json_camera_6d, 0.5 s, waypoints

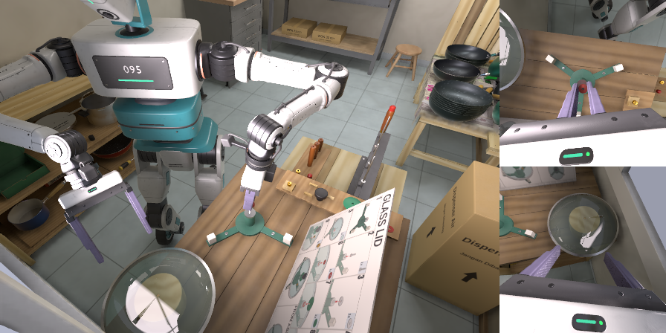R -306 185 658, 36 89 28, -77 45 -45, 110. L -1 99 761, -13 67 73, 26 -69 68, 22. Base. Camera 716, 0 -71 -71
{"right": {"position": [-0.306, 0.185, 0.658], "rotation": [0.526, 0.060, -0.848, -0.772, 0.452, -0.447], "gripper": 0.110}, "left": {"position": [-0.001, 0.099, 0.761], "rotation": [-0.958, -0.276, 0.080, 0.255, -0.691, 0.677], "gripper": 0.022}, "base": [0.000, 0.000, 0.000]}

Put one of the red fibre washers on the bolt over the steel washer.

{"right": {"position": [-0.306, 0.185, 0.658], "rotation": [0.526, 0.060, -0.848, -0.772, 0.453, -0.447], "gripper": 0.110}, "left": {"position": [-0.001, 0.107, 0.765], "rotation": [-0.956, -0.284, 0.080, 0.261, -0.688, 0.678], "gripper": 0.020}, "base": [0.000, 0.000, 0.000]}
